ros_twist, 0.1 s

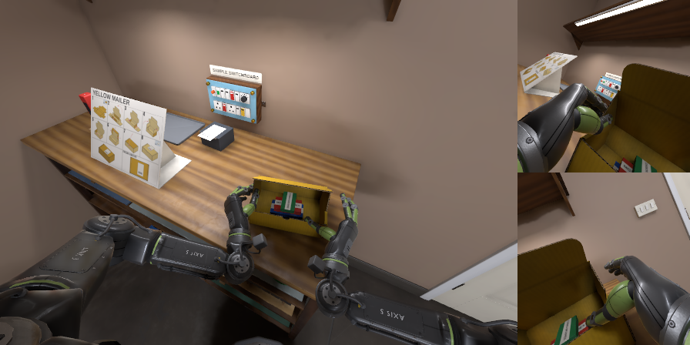R 483 -102 111, 89 41 -19, 45 -75 49, 96, tips 15 -12 123, 21 107 124, 4 106 125, -12 106 122, -28 104 102. L 505 115 115, 93 -32 -17, -36 -79 -50, 0, tips 21 -41 123, 20 -58 128, 4 -50 124, -12 -51 120, -28 -48 110. Base. Head 12 43. Camera 104 17 585, 71 15 -69, 20 -98 0

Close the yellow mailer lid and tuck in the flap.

right_twist: {linear: {x: -0.032, y: -0.179, z: 0.017}, angular: {x: -0.04, y: 0.01, z: 0.00}}
right_gripper: {position: 0.096}
right_thumb: {thumb_x: 0.000, thumb_y: 0.000, thumb_z: 0.000}
right_index: {index_x: 0.000, index_y: -0.011, index_z: 0.002}
right_middle: {middle_x: 0.000, middle_y: 0.000, middle_z: 0.000}
right_ring: {ring_x: 0.000, ring_y: 0.000, ring_z: 0.000}
right_little: {little_x: 0.000, little_y: 0.000, little_z: 0.000}
left_twist: {linear: {x: -0.005, y: 0.003, z: 0.002}, angular: {x: 0.00, y: 0.00, z: 0.00}}
left_gripper: {position: 0.000}
left_thumb: {thumb_x: 0.000, thumb_y: 0.000, thumb_z: 0.000}
left_index: {index_x: 0.000, index_y: 0.000, index_z: 0.000}
left_middle: {middle_x: 0.000, middle_y: 0.000, middle_z: 0.000}
left_ring: {ring_x: 0.000, ring_y: 0.000, ring_z: 0.000}
left_little: {little_x: 0.000, little_y: 0.000, little_z: 0.000}
cmd_vel: {linear: {x: 0.000, y: 0.000}, angular: {z: 0.00}}
head: {pan: 0.00, tilt: 0.00}
